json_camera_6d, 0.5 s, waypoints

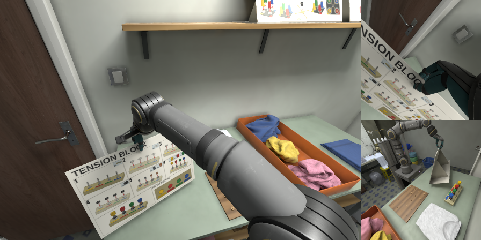R -135 92 512, 2 85 52, -55 -42 72, 0, tips 13 34 104, 21 44 105, 6 44 104. Base. Camera 1482, 0 -83 -56
{"arm": {"position": [-0.135, 0.092, 0.512], "rotation": [-0.837, 0.302, -0.456, -0.547, -0.424, 0.722], "gripper": 0.000, "thumb": [0.013, 0.034, 0.104], "index": [0.021, 0.044, 0.105], "middle": [0.006, 0.044, 0.104]}, "base": [0.000, 0.000, 0.000]}

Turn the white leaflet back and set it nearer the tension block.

{"arm": {"position": [-0.100, 0.088, 0.533], "rotation": [-0.963, 0.146, -0.225, -0.268, -0.495, 0.827], "gripper": 0.000, "thumb": [0.015, 0.054, 0.095], "index": [0.017, 0.034, 0.100], "middle": [0.004, 0.035, 0.099]}, "base": [0.000, 0.000, 0.000]}
